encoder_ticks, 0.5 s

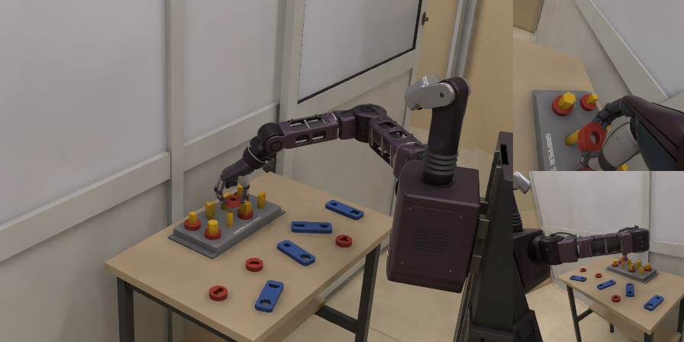R joints 91 65 -98 97 76 -49 24, 550 -285 100, -2 -1 -100, 97 24 -2, 38, tips 13 14 104, 20 64 105, 5 64 105, -8 35 48, -18 35 43. Torso joints 601. Base. Camera 111 1399 1051, 20 -87 -44, -97 -24 5
3088,2789,932,3150,2912,1487,2315,38,13,14,104,20,64,105,5,64,105,-8,35,48,-18,35,43,601,0,0,2048

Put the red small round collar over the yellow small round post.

3082,2766,928,3138,2926,1500,2288,23,13,29,102,19,56,104,5,56,103,-9,36,47,-18,35,42,601,0,0,2048
